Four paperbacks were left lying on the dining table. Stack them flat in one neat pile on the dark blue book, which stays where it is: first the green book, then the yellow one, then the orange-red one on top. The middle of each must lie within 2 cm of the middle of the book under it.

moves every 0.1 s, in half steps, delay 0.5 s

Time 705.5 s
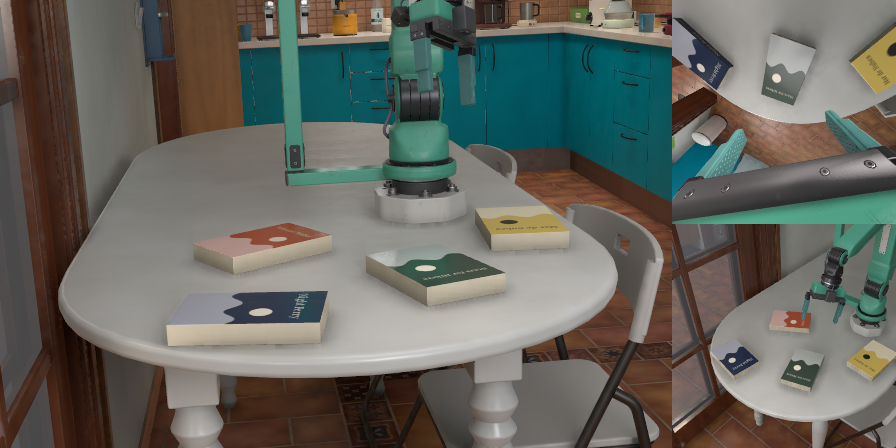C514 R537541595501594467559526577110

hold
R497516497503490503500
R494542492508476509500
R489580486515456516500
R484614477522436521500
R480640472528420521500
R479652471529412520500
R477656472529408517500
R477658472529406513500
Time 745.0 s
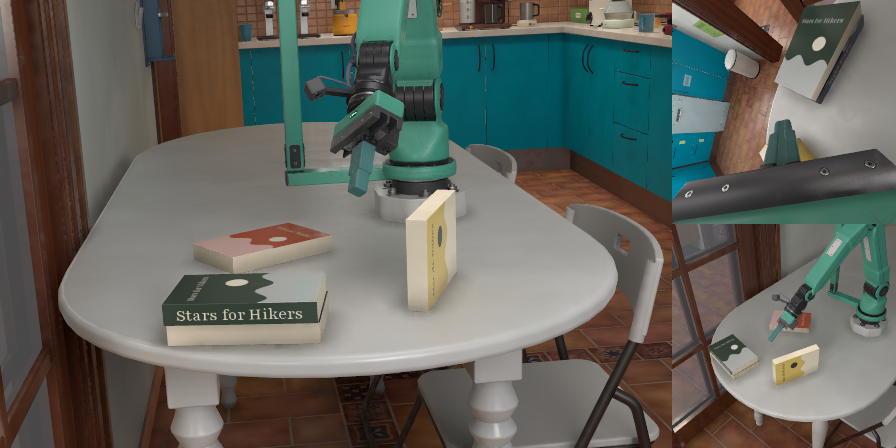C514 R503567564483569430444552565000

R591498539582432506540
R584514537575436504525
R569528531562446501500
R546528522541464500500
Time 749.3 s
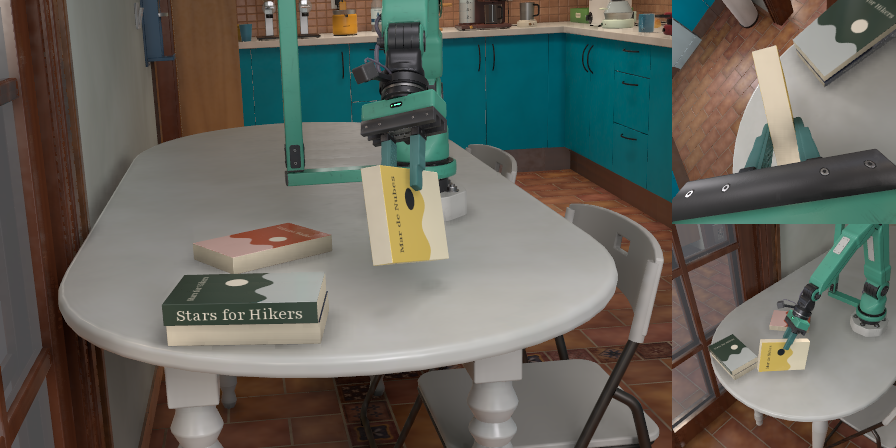C514 R517568568492581441415525546028

R380516460436556459500
R378526460434552456500
R382534462435546458500
R394538468440538461500
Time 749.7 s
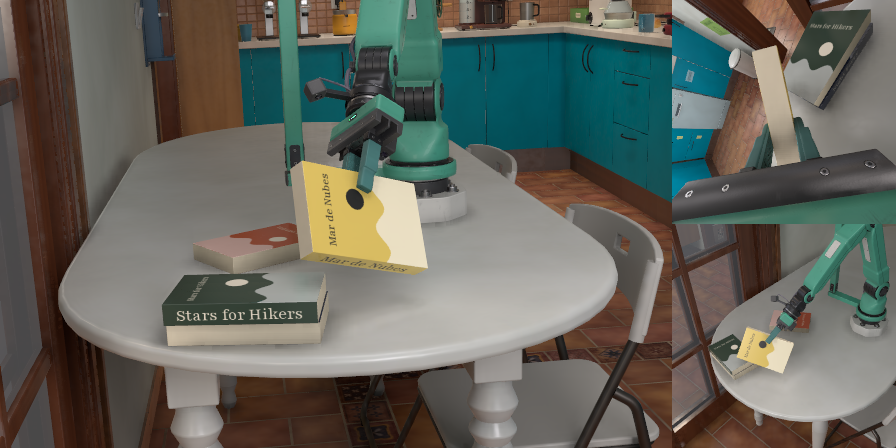C514 R500568561481565426443554562028

R415536474449528469500
R445526483466518481500
R471516493
hold
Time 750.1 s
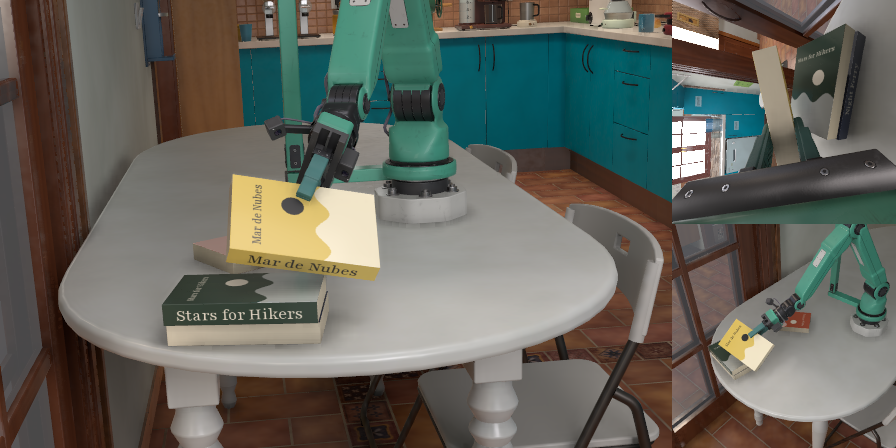C514 R482570555468544416476582552028

hold
hold
hold
R503514500
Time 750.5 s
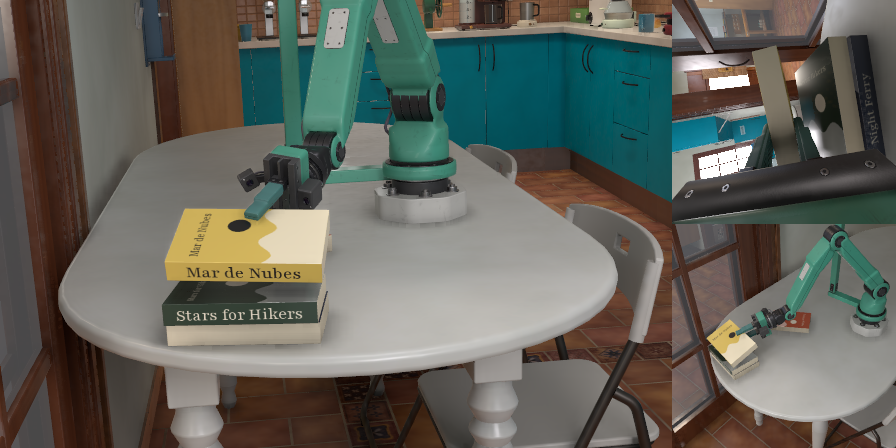C514 R467576551459527413500596529028

R506528501497500500500
R506534501
R504530499497500500522
R503520500500500500500
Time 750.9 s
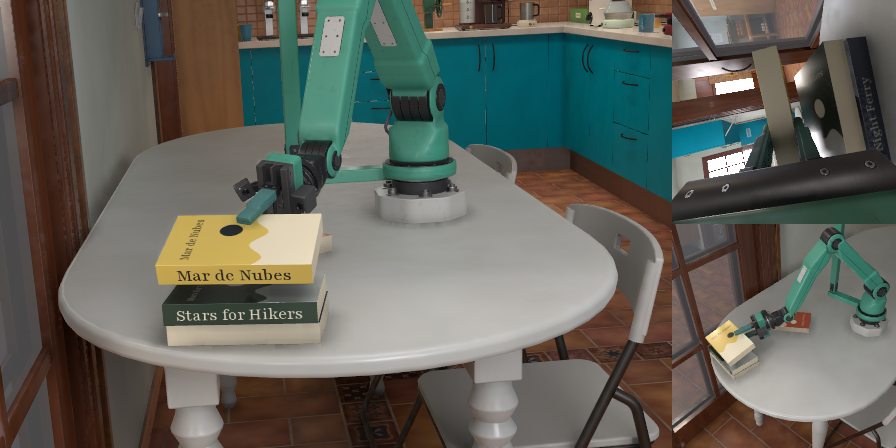C514 R466577550458525413502596526028

hold
hold
R500502500504500499500
R499504496522498498500
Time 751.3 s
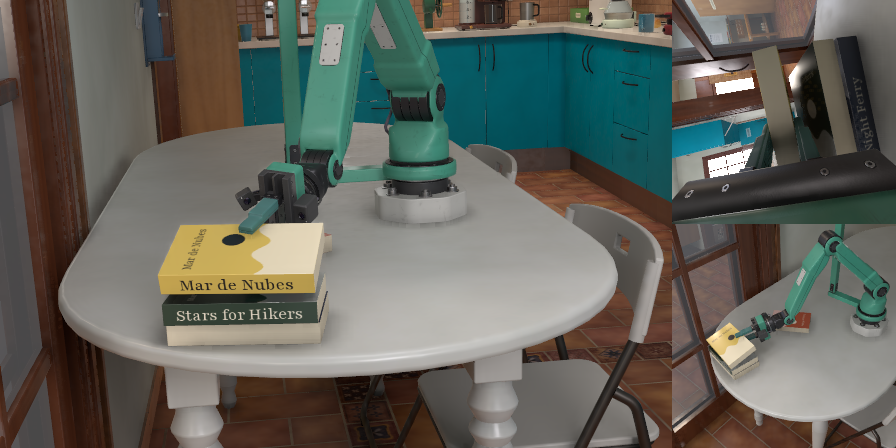C514 R467581551458524412502597526028

R498504491542494494500
R498506491561492492500
R500508497568490489500
R503506510555492492500
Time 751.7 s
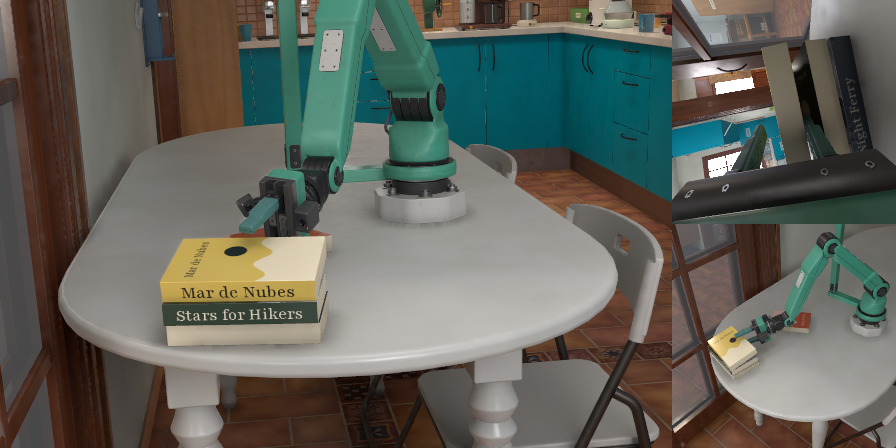C514 R467582551459524412502597526050

R505502525
R503502536
R503500542506500501500
R502500547503502500500
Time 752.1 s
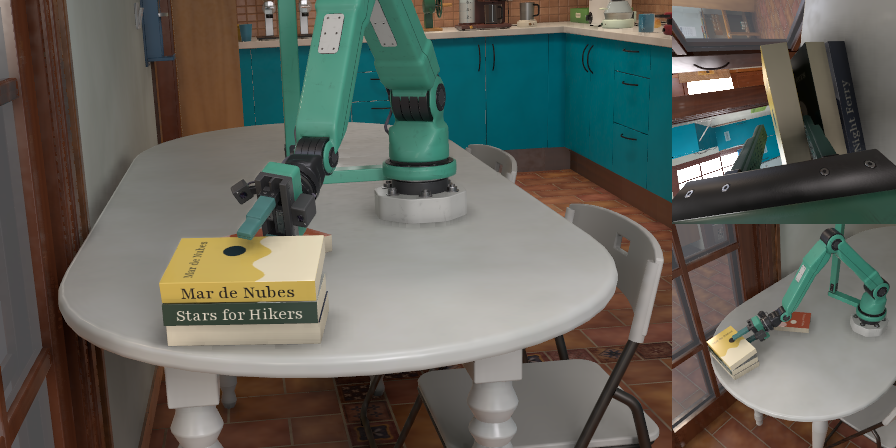C514 R466583549462544419504589546050

R502500550501502502500
R503500542
hold
hold
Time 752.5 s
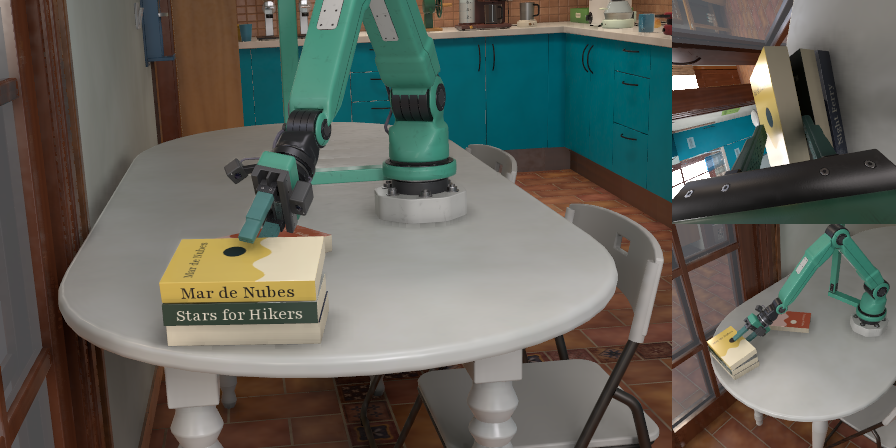C514 R467584553465559427505578562050

hold
hold
hold
R501474517510500497500
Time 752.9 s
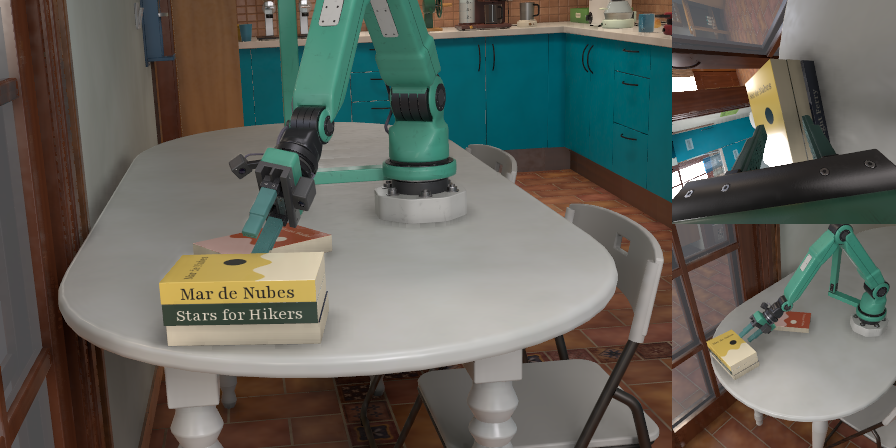C514 R468584560464560428505578562050

R502452534522498498507
R500440567544480510500
R499450594563458526540
R497472611574436540540
R496492616578420545532
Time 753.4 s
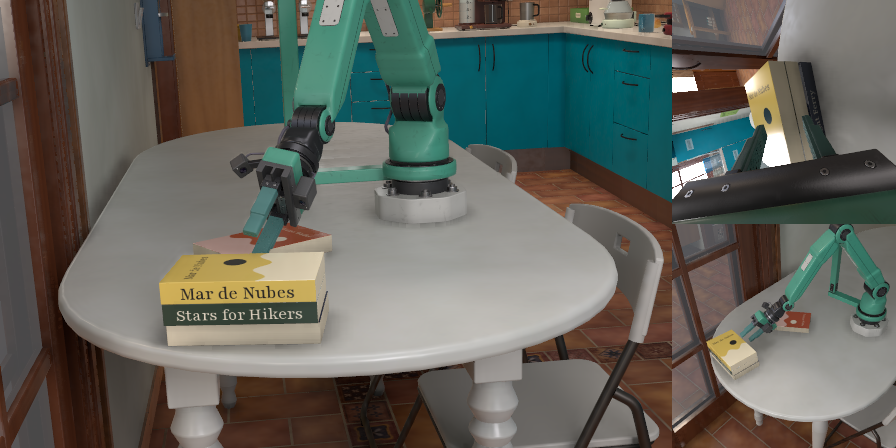C514 R468584560464560428505578563050

R495508615575410545500
R493516612571404540500
R494522610567400536500
R493524609565396530500
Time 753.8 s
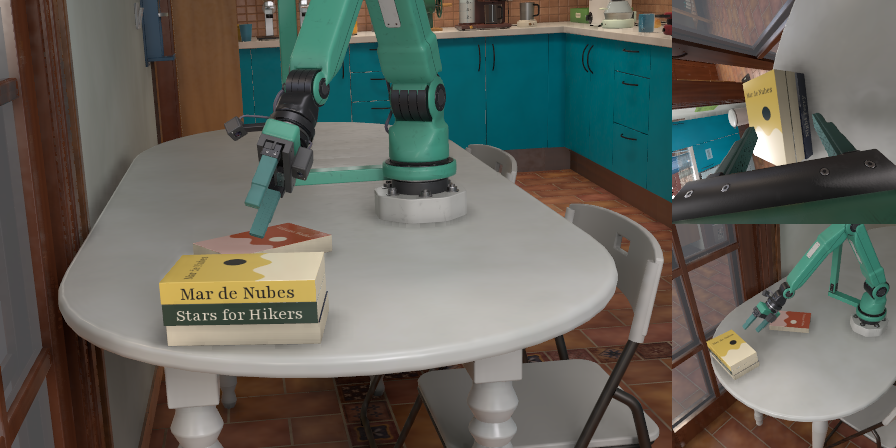C514 R468576570467573439492562578088

R494526607561394525500
R493526609559390519500
R493528609556390512500
R493528606551388505500
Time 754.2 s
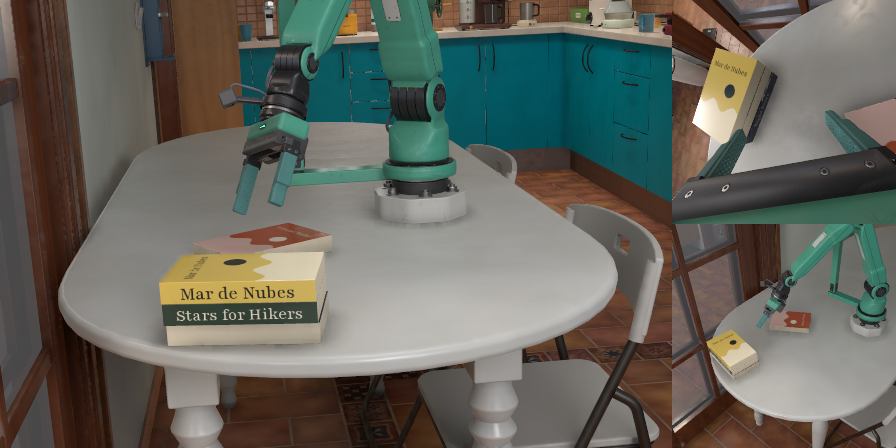C514 R467577590474587459438517576109

R494532607547388501500
R494536607542388494500
R495540605537392488500
R497540592530404486500
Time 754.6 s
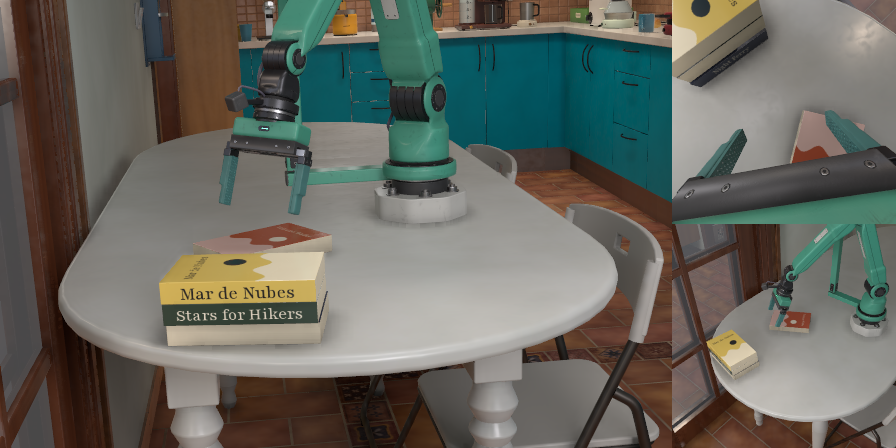C514 R466581604480594474408491538109

R497536572521424485500
R498524545512452490500
hold
hold
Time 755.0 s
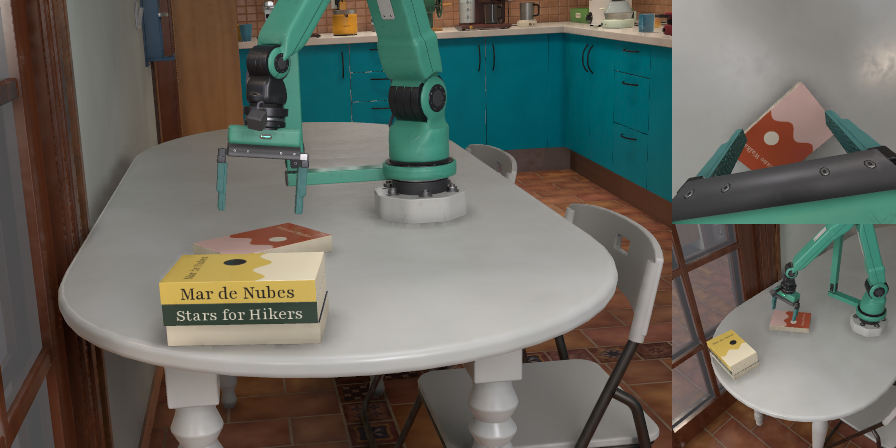C514 R465586620490599490403488478109

hold
R500500500500498500500
R500500500
hold
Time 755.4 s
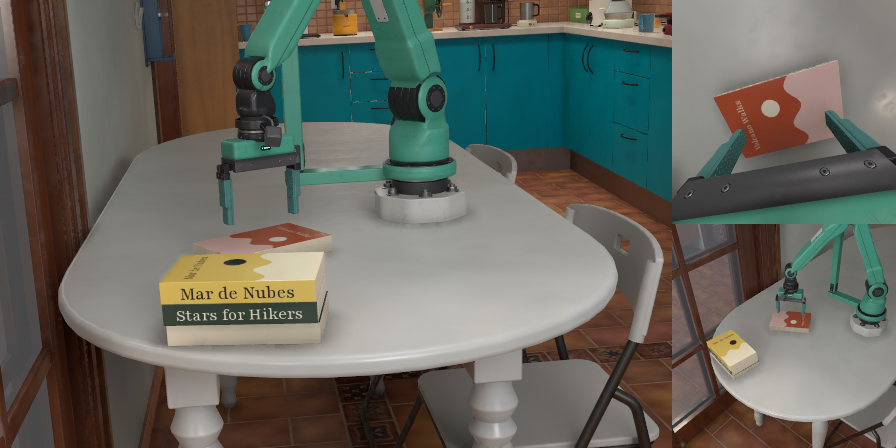C514 R465591631499600499418499442109

hold
R500518500
R500534500
R500544500
R500544500
R500536500
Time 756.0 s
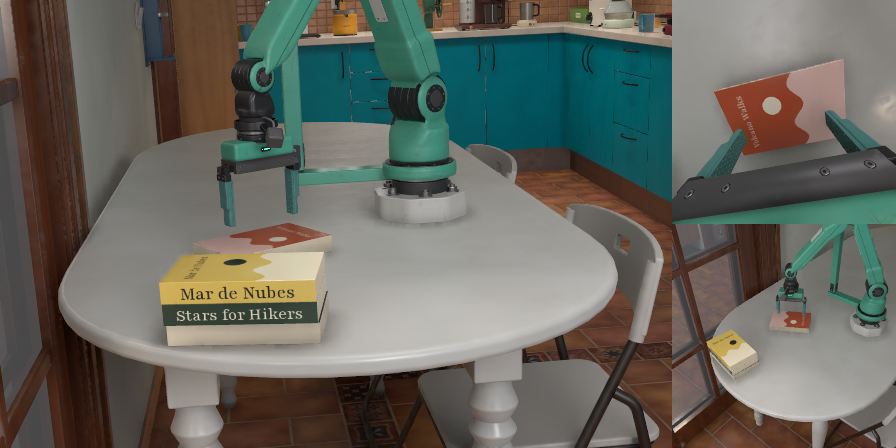C514 R465591632500600500420500440109

R500528500
R500520500
R499516498500502500500
R492516491500510500500
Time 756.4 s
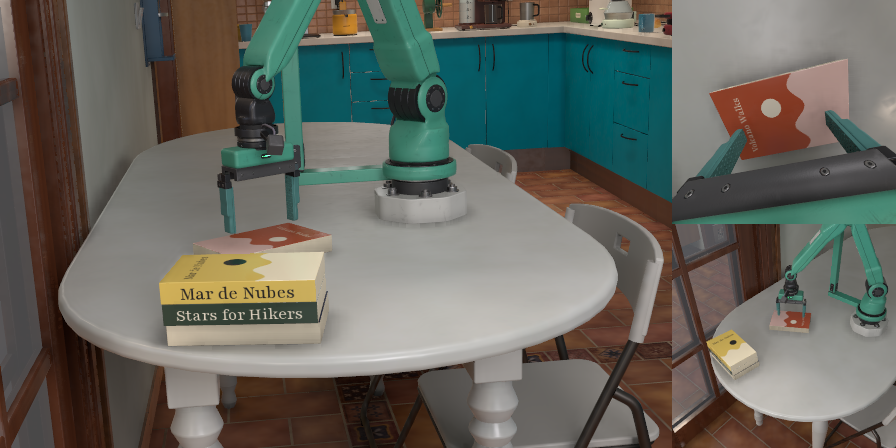C514 R465595632500600500420500440109

R482516481500524500500
R467516462500544500500
R455516451500560500500
R445518442500570500500
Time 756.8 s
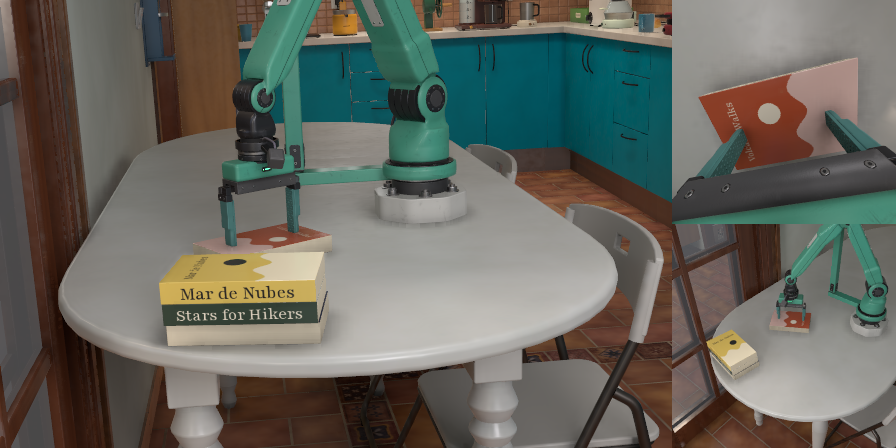C514 R465599632500600500420500440109

R440518435500576500500
R439518434500580500500
R439520434500580500500
R436520434500582500500
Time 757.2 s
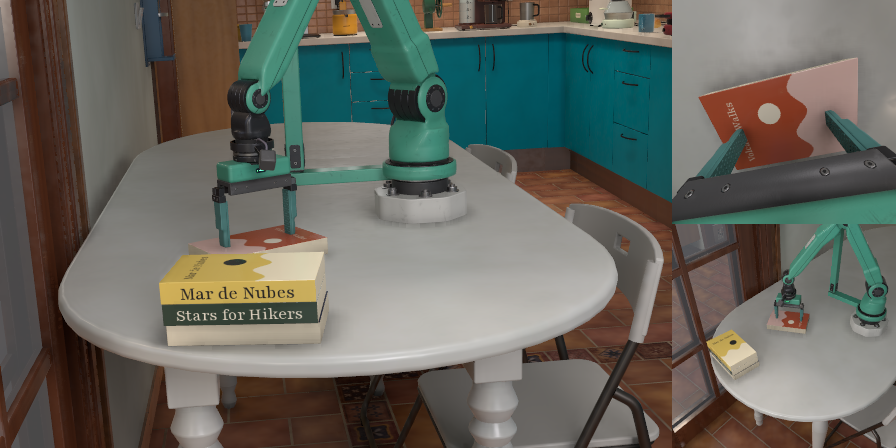C514 R462599629500600500415500448109

R439520434500580500500
R439522434500580500500
R439522434500580500500
R437522432500580500500
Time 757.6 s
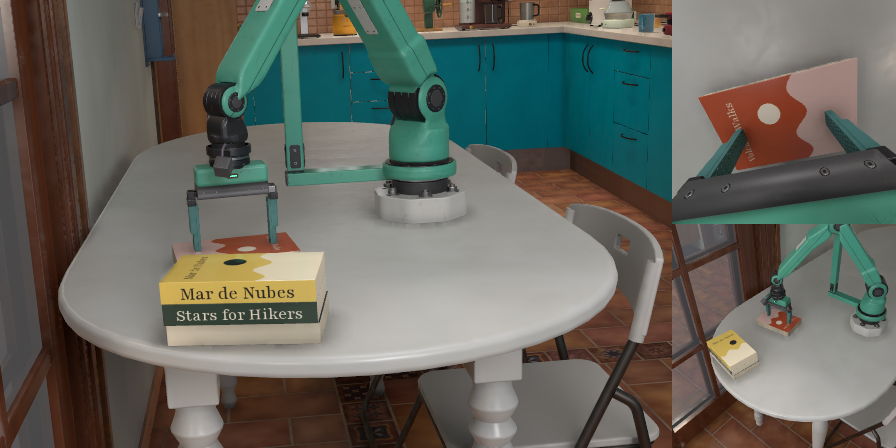C514 R453599618500600500401500488109

R440522435500580500500
R445524442500572500500
R454522452500560500500
R472514469500540500500
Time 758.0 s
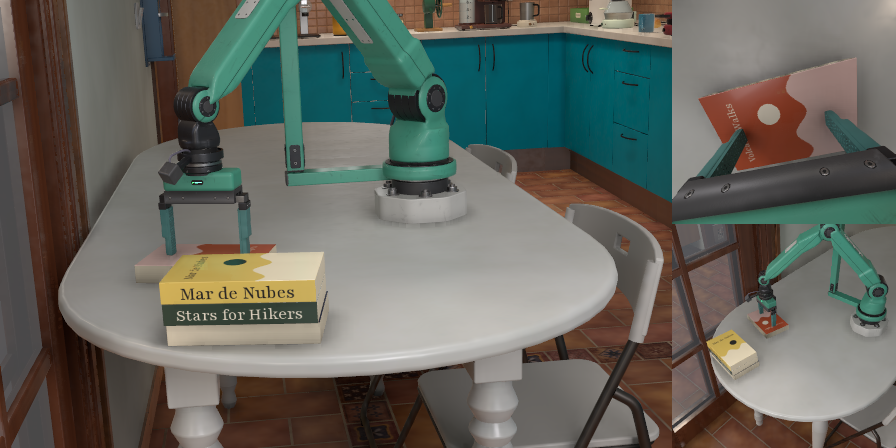C514 R444599609500600500403500524109

R486502483
R494486492
R497472497500502500500
R497468497500484500500
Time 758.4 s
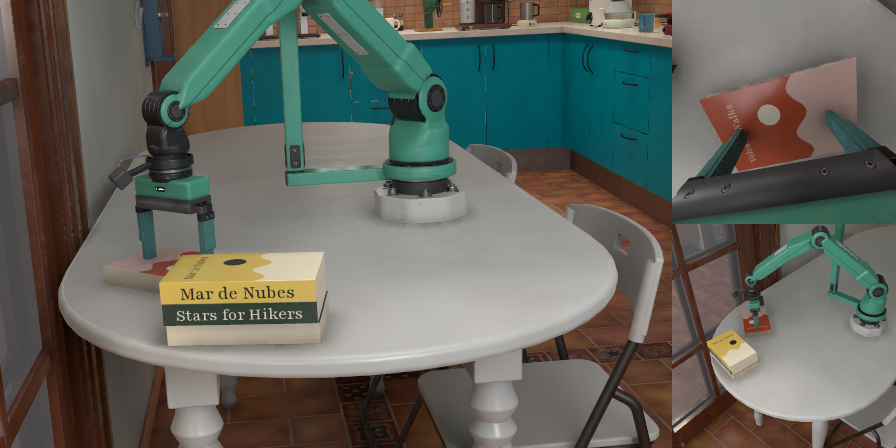C514 R434599599500600500421500561109

R496474495502462499500
R493484495502432496500
R492490493503408495500
R491492492502394493500
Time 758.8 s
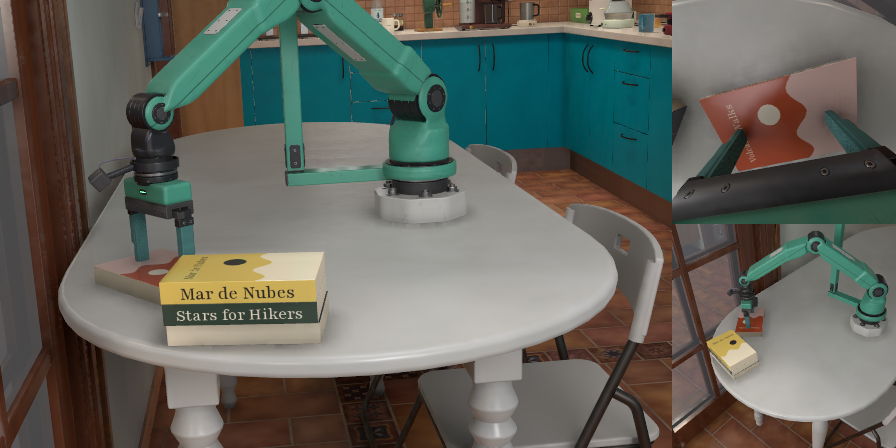C514 R431599595500600500432500573109

R491494492502386493500
R491494492501384492500
R491494492500382490500
R491492492500382490500
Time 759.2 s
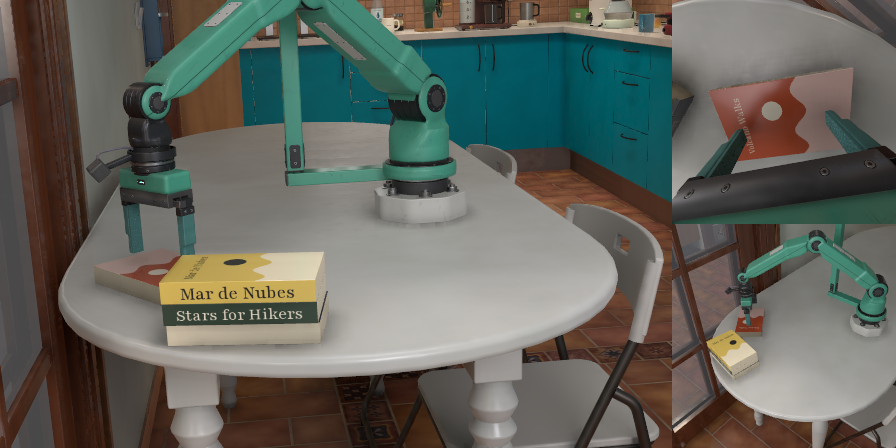C514 R430595594501600501422500562109

R491494492498384488500
R492494491498398488500
R494496492498416491500
R496498495499444493500
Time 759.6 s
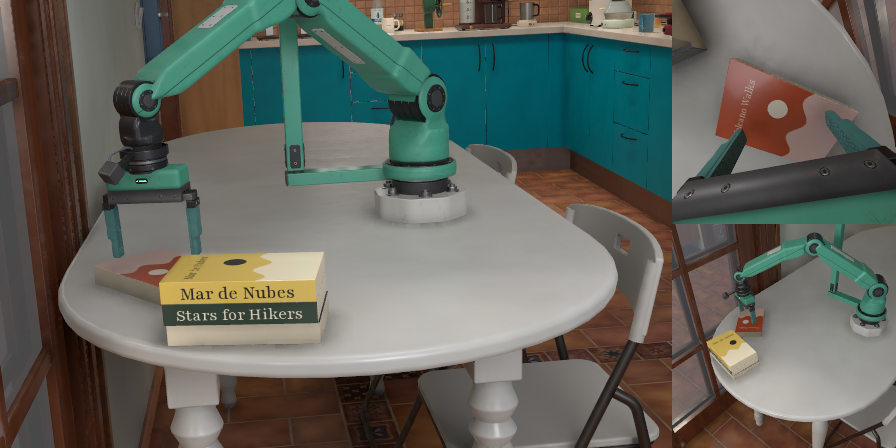C514 R429594593504600504400504502109

hold
hold
hold
hold
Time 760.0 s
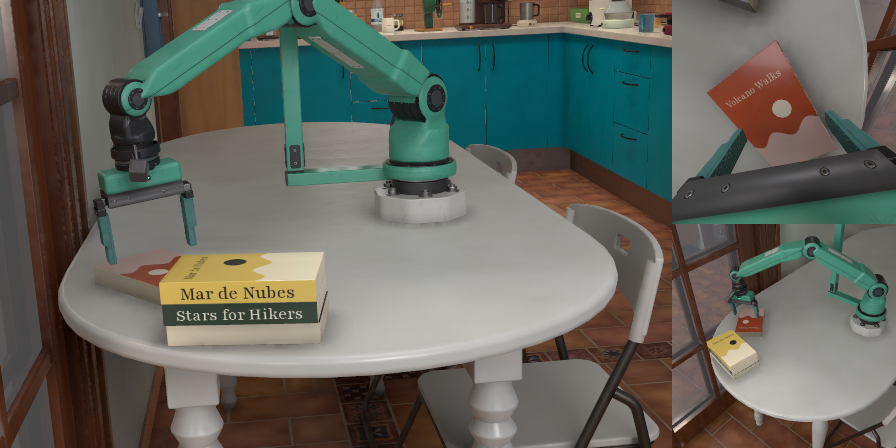C514 R427593592506600506413508451109

hold
R500518503500498500500
R502534506
R503544507
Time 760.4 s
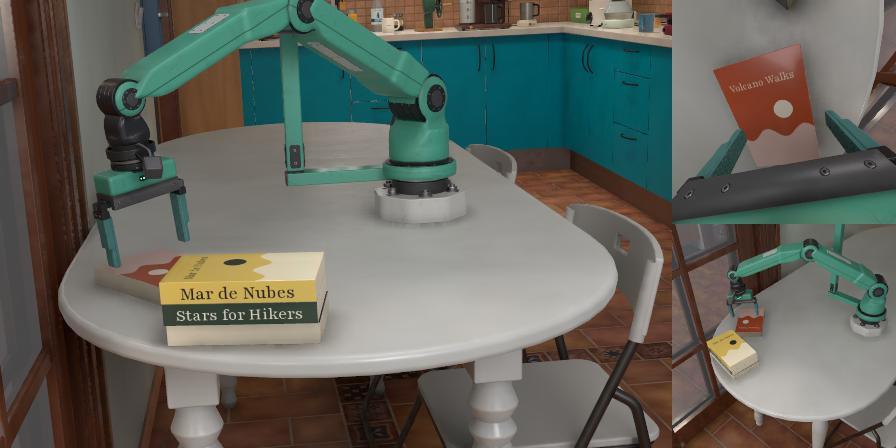C514 R427593591508599507428511432109

R505540509
R511528514
R518518519
R515516516
R510518510
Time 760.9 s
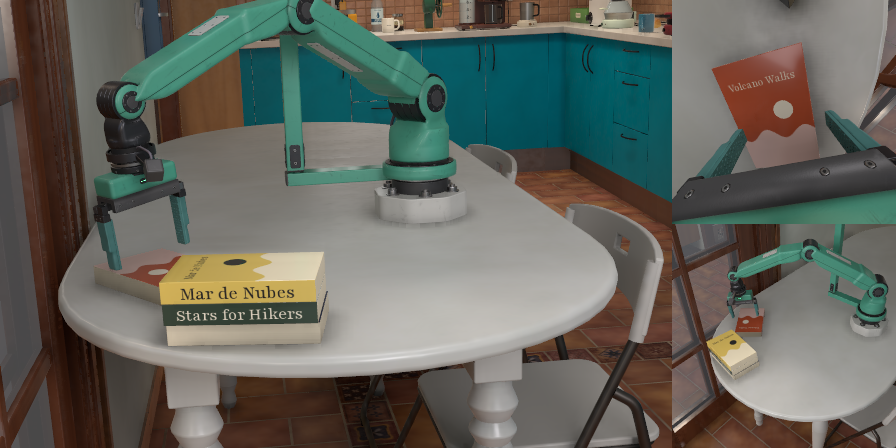C514 R427594592508599507429511431109

R507524505
R505528503
R507528505
R508528507500500500494
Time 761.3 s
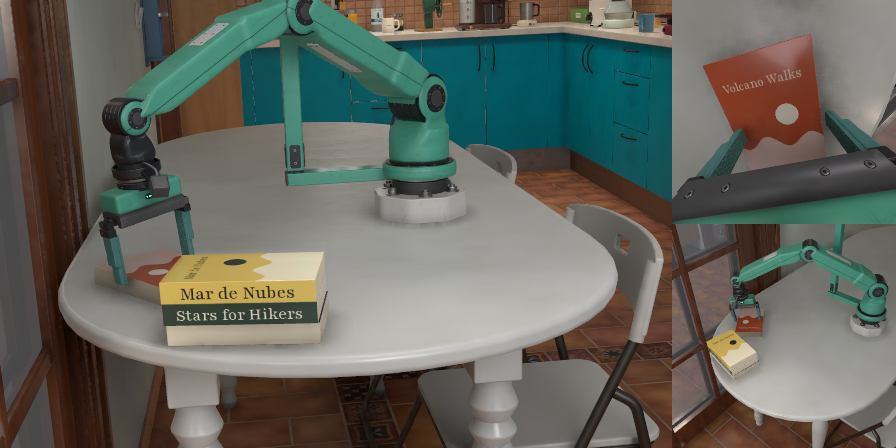C514 R428600594508599507429511431109

R509528508
hold
R510528510
hold
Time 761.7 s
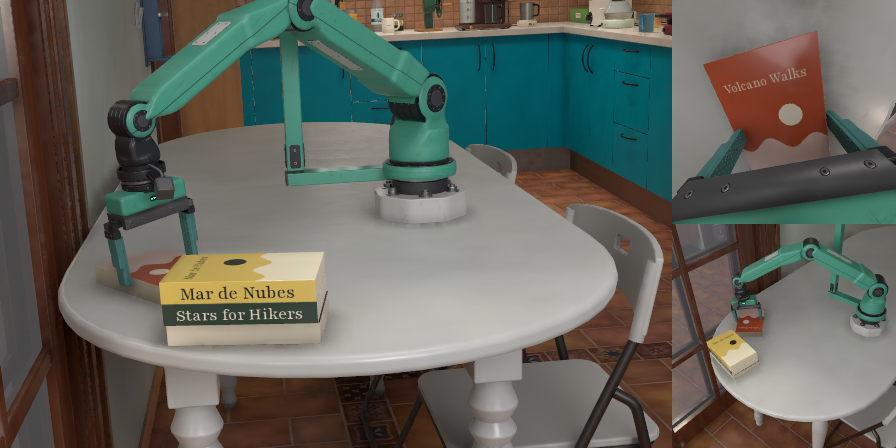C514 R429601595508599507429510431110

R510526510495500504500
R510522510492500509494
R510518510487500513500
R512514511484500518500
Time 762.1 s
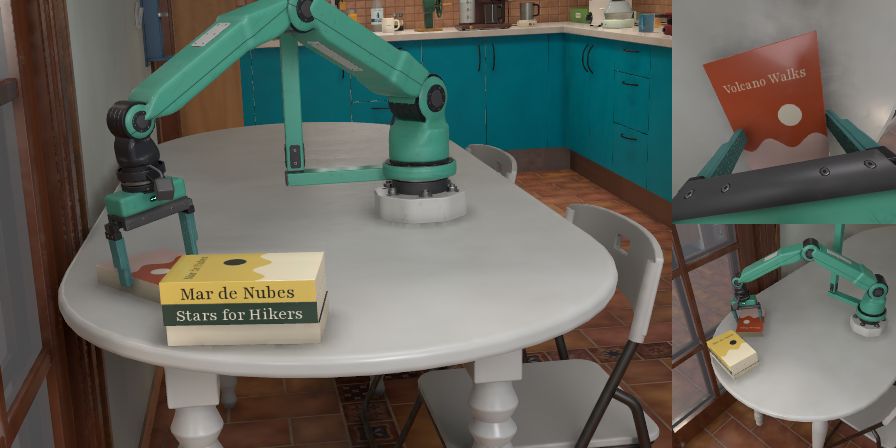C514 R429601595508599508429512431108

R509508511476500525500
R513504513473500530504
R514500514470500532500
R515500516466500535500
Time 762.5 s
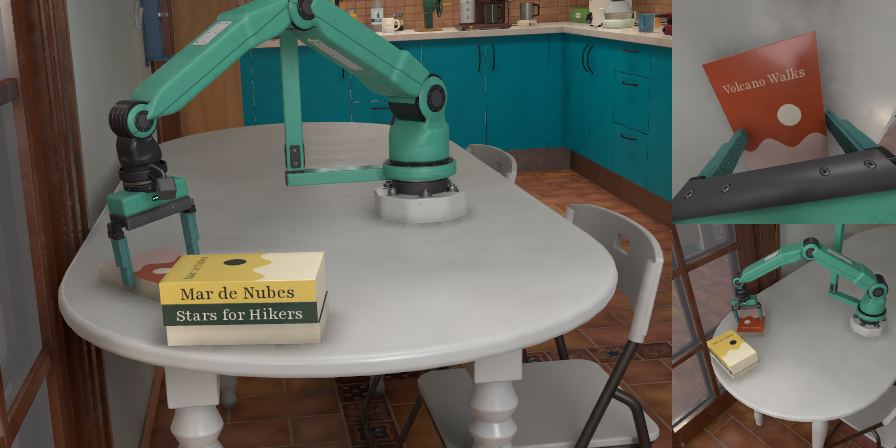C514 R430601595508599507429511430106

R518498519465500536500
R519498521465500539500
R520500522463500540500
R522500524463500540500
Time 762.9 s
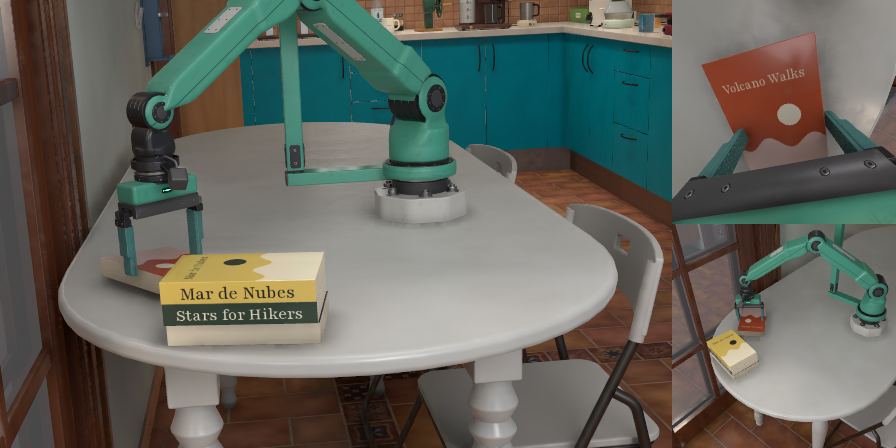C514 R431598596496600497429495430106

R525502524463500540500
R526504525463500540508
R526506525463500537500
R526508525463500537500
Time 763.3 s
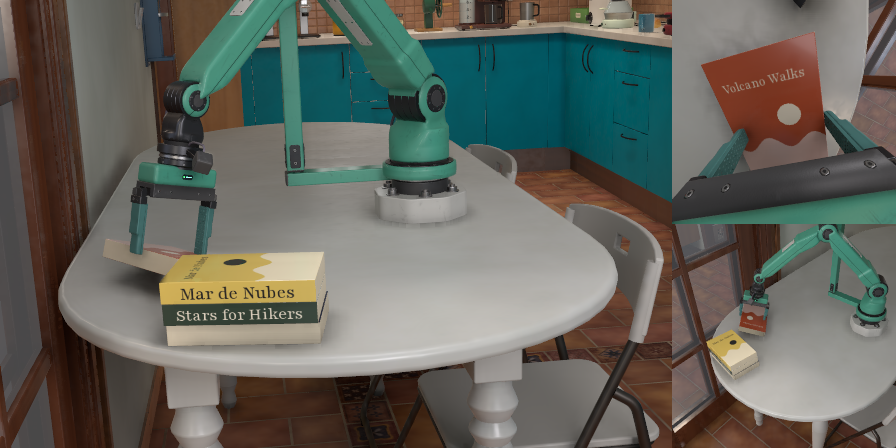C514 R433594598478595479432470433105

R526510525465500536500
R527512527465500536500
R527514527465500536500
R527514527468500534500
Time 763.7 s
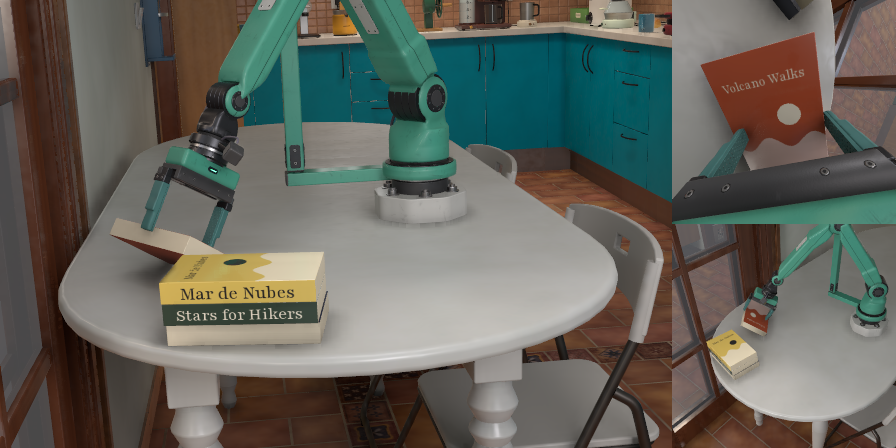C514 R435591600461585463440447441105

R528510529485500517500
R530504530503500497500
R533500535522500477500
R537496537534500465500
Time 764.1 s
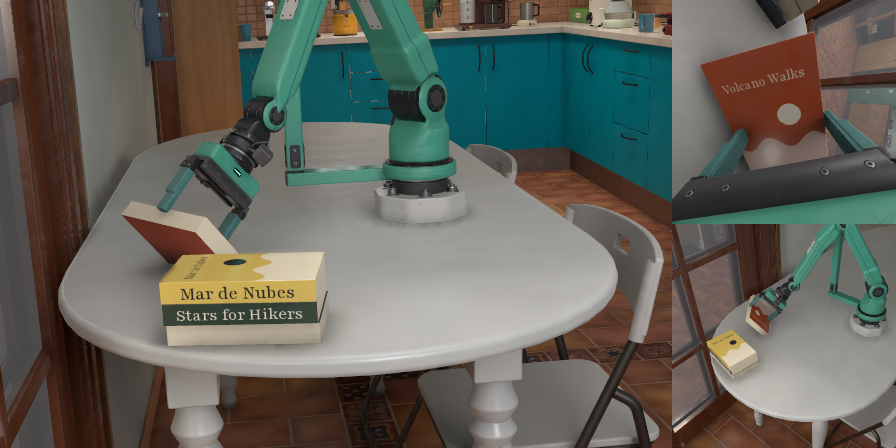C514 R439588604445566448453425454105

R537494537540500460500
R539492538543500455500
R539490538545500454500
R539488538546500452500
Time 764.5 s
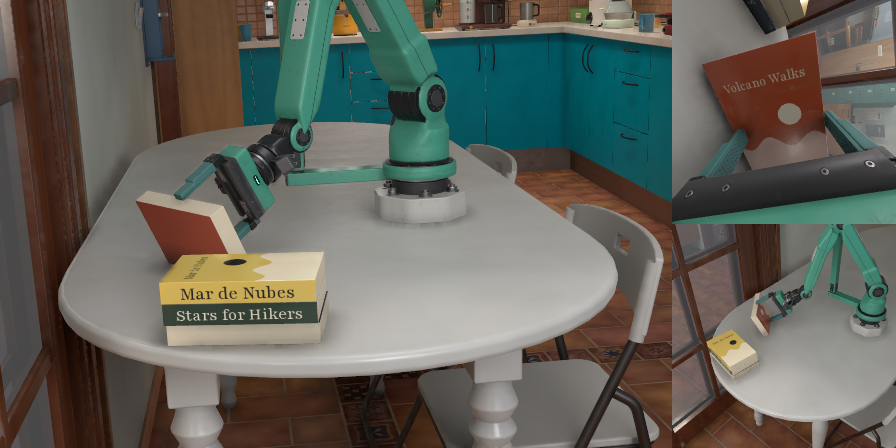C514 R442587607437550441465413465106

R535488536546500452500
R532486533546498452500
R528482529546498452500
R522478524545498454500
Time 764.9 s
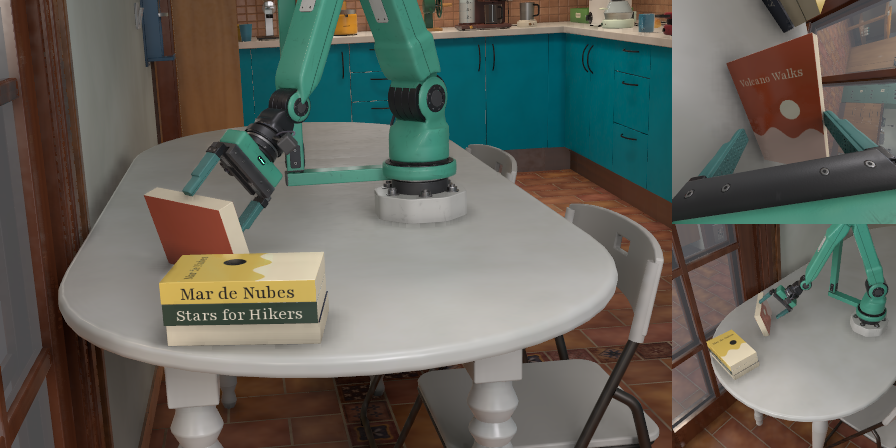C514 R448584613449571452449430450105

R510472510543500455500
R495464497540500457500
R473464473535500464500
R455468457526500471500
